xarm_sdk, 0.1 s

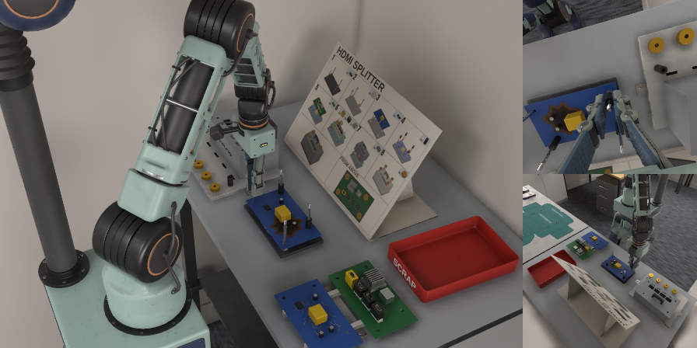R 386 314 928, 1 1 -100, -1 100 1, 13. Base. Camera -137 -770 1970, 34 69 -64, 89 -45 0
arm.set_servo_cartesian([386.3, 314.0, 928.1, 179.6, 0.4, -179.6])
arm.set_gripper_position(80)
base.move(0.0, 0.0, 0.0)

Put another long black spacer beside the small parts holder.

arm.set_servo_cartesian([385.3, 315.6, 974.1, 179.6, 0.3, -179.6])
arm.set_gripper_position(57)
base.move(-0.2, -0.1, 0.0)
